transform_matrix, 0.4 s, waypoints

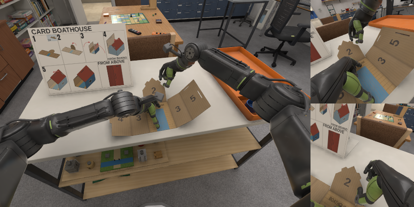R 629 -55 60, -24 39 -89, 96 23 -16, 28, tips 16 17 107, 16 76 107, 6 44 74, -10 40 66, -21 39 60. L 482 -29 12, -3 -43 -90, -100 9 -1, 68, tips 16 12 123, 16 -100 126, 6 -43 74, -10 -40 65, -21 -39 59. Base. Head -2 46. Camera 102 -3 481, 69 -3 -73, -4 -100 0
right matrix: -0.146 0.959 -0.244 0.629 0.892 0.234 0.386 -0.055 0.428 -0.161 -0.890 0.060; gripper: 0.028; thumb: 0.016 0.017 0.107; index: 0.016 0.076 0.107; middle: 0.006 0.044 0.074; ring: -0.010 0.040 0.066; little: -0.021 0.039 0.060
left matrix: -0.089 -0.995 -0.033 0.482 -0.900 0.095 -0.426 -0.029 0.427 -0.008 -0.904 0.012; gripper: 0.068; thumb: 0.016 0.012 0.123; index: 0.016 -0.100 0.126; middle: 0.006 -0.043 0.074; ring: -0.010 -0.040 0.065; little: -0.021 -0.039 0.059
base: 0.000 0.000 0.000
head: -0.039 0.811

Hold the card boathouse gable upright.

right matrix: -0.147 0.959 -0.244 0.626 0.892 0.235 0.387 -0.051 0.428 -0.161 -0.889 0.058; gripper: 0.026; thumb: 0.016 0.019 0.107; index: 0.016 0.075 0.107
left matrix: -0.090 -0.995 -0.030 0.481 -0.902 0.095 -0.422 -0.029 0.423 -0.011 -0.906 0.008; gripper: 0.066; thumb: 0.015 0.009 0.124; index: 0.015 -0.102 0.125; middle: 0.006 -0.043 0.073
head: -0.041 0.810
